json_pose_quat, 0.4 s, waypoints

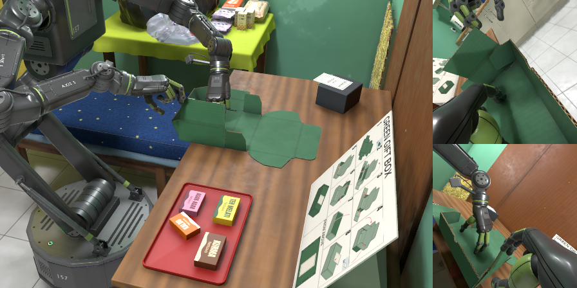R 426 -134 927, 42 25 -87, 73 47 49, 48, tips 15 15 124, 23 78 125, 6 78 125, -10 40 66, -21 39 60. L 525 18 816, 15 -1 -99, -9 100 -2, 92, tips 14 7 124, 24 -100 126, 6 -99 125, -10 -40 65, -21 -39 58. Base. Camera 872 -1246 1615, -22 79 -57, 96 28 2
{"right": {"position": [0.426, -0.134, 0.927], "rotation": [0.130, 0.465, 0.848, 0.218], "gripper": 0.048, "thumb": [0.015, 0.015, 0.124], "index": [0.023, 0.078, 0.125], "middle": [0.006, 0.078, 0.125], "ring": [-0.010, 0.040, 0.066], "little": [-0.021, 0.039, 0.060]}, "left": {"position": [0.525, 0.018, 0.816], "rotation": [0.075, -0.044, 0.996, -0.007], "gripper": 0.092, "thumb": [0.014, 0.007, 0.124], "index": [0.024, -0.100, 0.126], "middle": [0.006, -0.099, 0.125], "ring": [-0.010, -0.040, 0.065], "little": [-0.021, -0.039, 0.058]}, "base": [0.000, 0.000, 0.000]}

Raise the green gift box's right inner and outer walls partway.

{"right": {"position": [0.425, -0.126, 0.957], "rotation": [0.091, 0.375, 0.913, 0.133], "gripper": 0.037, "thumb": [0.015, 0.024, 0.124], "index": [0.023, 0.073, 0.125], "middle": [0.006, 0.074, 0.125], "ring": [-0.010, 0.040, 0.064], "little": [-0.021, 0.039, 0.058]}, "left": {"position": [0.523, 0.024, 0.794], "rotation": [0.072, -0.044, 0.996, 0.001], "gripper": 0.089, "thumb": [0.015, 0.005, 0.124], "index": [0.024, -0.098, 0.125], "middle": [0.006, -0.098, 0.125], "ring": [-0.010, -0.040, 0.064]}}
